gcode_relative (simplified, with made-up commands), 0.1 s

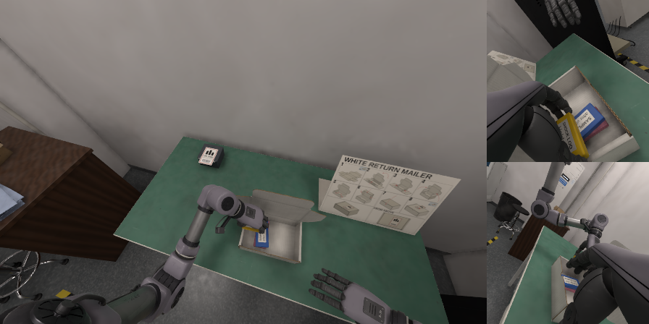R 290 -221 1023, 3 34 -94, 8 94 34, 96, tips 15 -12 123, 26 106 124, 5 106 125, -16 106 122, -39 101 104. L 389 76 967, 1 1 -100, -24 97 1, 65, tips 15 -6 125, 24 -86 126, 5 -87 126, -14 -88 122, -35 -81 109. Base. Camera 225 32 1649, 52 25 -81, 44 -90 0

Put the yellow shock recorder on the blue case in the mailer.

T1 G91 G1 X0.0 Y0.0 Z0.0 A0.0 B0.0 C0.0 S95.5
T2 G91 G1 X5.5 Y-18.3 Z-0.6 A0.1 B0.3 C-0.9 S50.6
